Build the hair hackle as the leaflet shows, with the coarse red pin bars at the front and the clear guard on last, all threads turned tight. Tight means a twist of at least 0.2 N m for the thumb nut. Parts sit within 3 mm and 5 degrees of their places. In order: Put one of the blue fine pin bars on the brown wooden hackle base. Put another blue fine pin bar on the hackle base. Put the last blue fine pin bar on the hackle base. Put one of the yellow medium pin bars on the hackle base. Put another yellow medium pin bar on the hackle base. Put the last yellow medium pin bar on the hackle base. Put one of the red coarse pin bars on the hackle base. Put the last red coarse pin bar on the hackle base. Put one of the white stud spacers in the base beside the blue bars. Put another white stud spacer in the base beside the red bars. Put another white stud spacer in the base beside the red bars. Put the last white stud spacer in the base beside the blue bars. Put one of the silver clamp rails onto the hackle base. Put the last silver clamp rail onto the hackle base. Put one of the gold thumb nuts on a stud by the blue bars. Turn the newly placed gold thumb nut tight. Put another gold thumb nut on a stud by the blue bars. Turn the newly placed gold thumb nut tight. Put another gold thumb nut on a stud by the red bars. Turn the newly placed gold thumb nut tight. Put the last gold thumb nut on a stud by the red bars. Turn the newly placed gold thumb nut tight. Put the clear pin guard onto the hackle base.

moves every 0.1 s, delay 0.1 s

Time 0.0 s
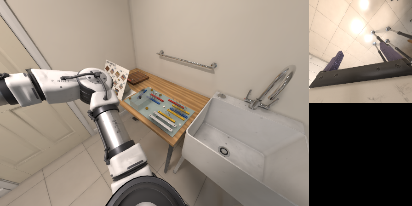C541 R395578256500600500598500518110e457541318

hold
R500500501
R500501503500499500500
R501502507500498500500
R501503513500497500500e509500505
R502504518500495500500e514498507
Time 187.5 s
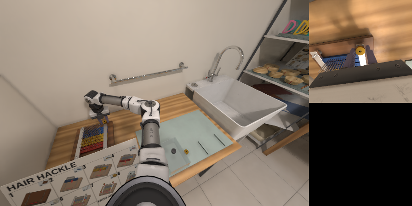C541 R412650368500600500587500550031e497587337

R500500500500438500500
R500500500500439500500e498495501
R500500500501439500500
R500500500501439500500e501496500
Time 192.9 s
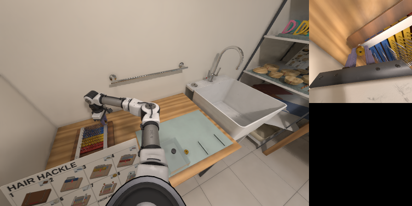C541 R412651368500600500500500400024e497591337

hold
R500501500500500500510
R500501500500500500507
hold
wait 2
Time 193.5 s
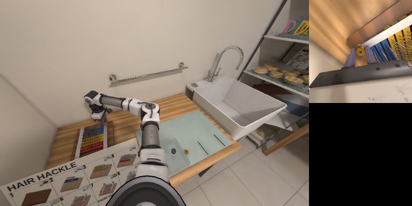C541 R412651368500600500499500400034e497591337

hold
R500499500500495501500
R500500500500476501500
R500500500500455500500e499495501
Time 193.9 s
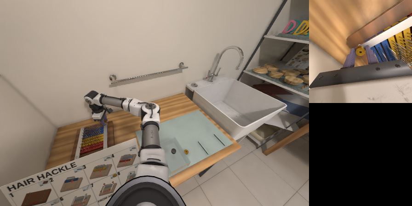C541 R412651368500600500511500401031e497591336

R500500500500442500500
R500499500500439500500e500492501
R500500500500439500500
R500500500501439500500e499494501
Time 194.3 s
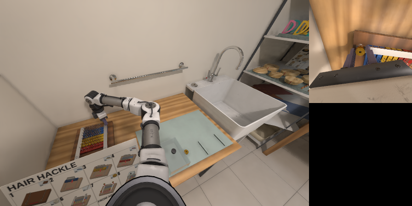C541 R412651368500600500574500432031e497590337

R500500500501439500500
R500500500500439500500e501495500
R500500500500439500500
R500500500500439500500e498495501
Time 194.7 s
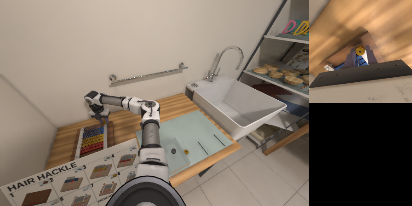C541 R412651368500600500600500510031e497588337

R500500500501439500500
R500500500501439500500
R500500500500439500500e500498500
R500500500500439500500
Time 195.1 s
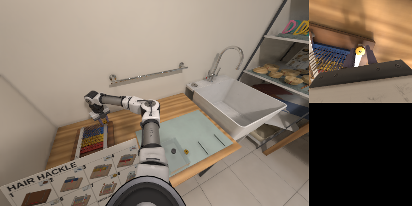C541 R412651368500600500559500581031e497587337

R500500500500439500500e500496500
R500500500501438500500
R500500500501438500500e498495501
R500500500501439500500
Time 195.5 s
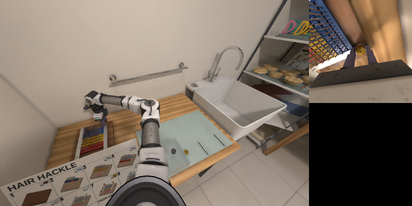C541 R412651368500600500478500597031e497586337

R500500500500439500500e500497500
R500500500500439500500
R500500500500439500500e500497500
R500500500501439500500
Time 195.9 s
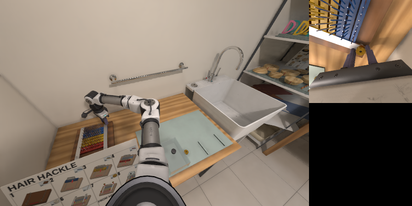C541 R412651368500600500412500548031e497585337

R500499500501439500500e501497500
R500500500500439500500
R500500500500439500500e500497500
R500501500500443500500
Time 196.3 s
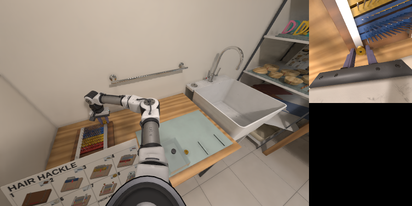C541 R412651368500600500406500466031e497585337

R500500500501462500500
R500500500500484500500
hold
hold
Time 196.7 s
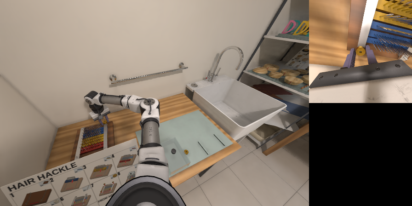C541 R412651368500600500429500429031e497585337

hold
R500500500500500500469
hold
hold
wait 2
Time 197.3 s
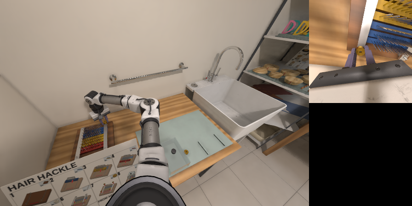C541 R412651368500600500429500429025e497585337

hold
R500500500500513500500e501498500
R500500500500535500500
R500500500500552500500e501499500
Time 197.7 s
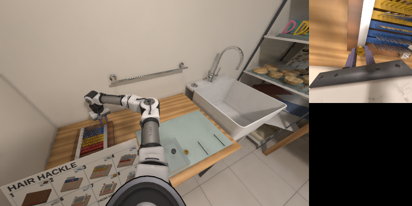C541 R412651368500600500422500438024e497584337

R500500500500559500500
R500500500500560500500e500500500
R500500500500560500500
R500500500499560500500e499502500
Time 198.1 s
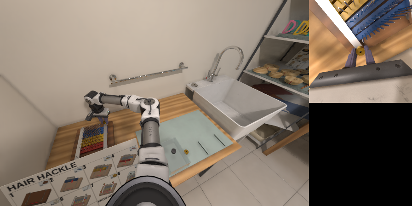C541 R412651368500600500401500513024e497584337

R500500500499560500500
R500500500499560500500e500500500
R500500500499560500500
R501500500499560500500e500502500
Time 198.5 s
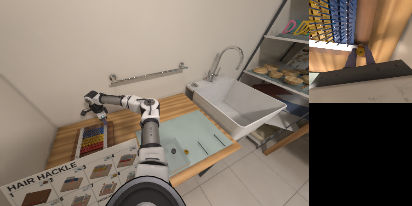C541 R412651368500600500443500582024e497585337

R501500500499560500500
R501500500499560500500e500501500
R501500500499561500500
R501501500499561500500e500501500
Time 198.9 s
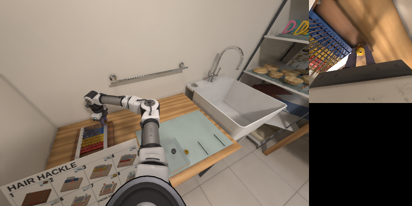C541 R412651368500600501522499598024e497586337

R501501500499560500500
R501501499499560500500
R501501499499560501500e502502500
R500501499499555501500
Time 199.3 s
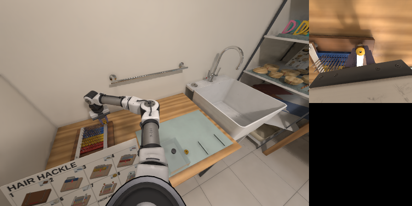C541 R412651368500600501587499549024e497587337

R500500499499544501500
R500500499499536500500
R500500499499533501500
R500500499499534501500e501501500
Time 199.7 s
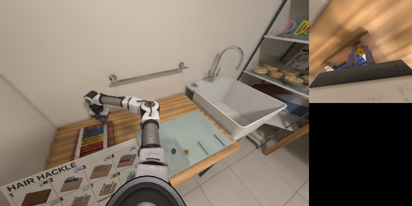C541 R412651368500600500600500492024e497588337

R500500499499534500500
R500500499500527500500
R500500500500515500500
hold
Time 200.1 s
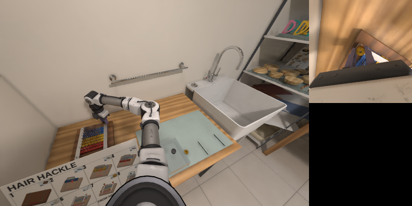C541 R412651368500600500589500455024e497589337

hold
R500500500500502500510
R500500500500501500507
hold
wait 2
